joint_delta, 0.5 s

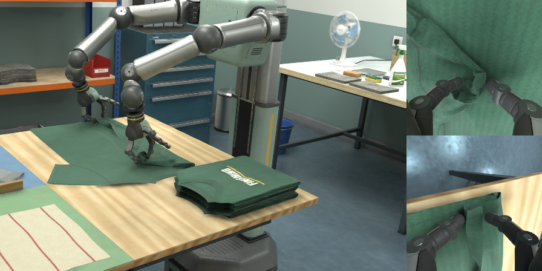R joints 87 22 -135 52 -77 39 -64, 514 -328 30, -47 0 -88, -88 0 47, 28, tips 0 -23 145, 23 101 130, 0 22 147, -23 101 130. L joints 88 8 -129 49 -67 32 -45, 607 173 34, -21 0 -98, 98 1 -21, 30, tips 0 25 145, 23 -101 130, 0 -23 146, -23 -102 129. Torso joints 781. Base. Camera 1603 1670 733, -61 -72 -32, -78 63 8

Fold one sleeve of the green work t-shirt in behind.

R509512513523503480515499t500500500i500501499m500499500r500501498 L507515513527505480510499t500500500i500498499m500501500r500500500 B500500500
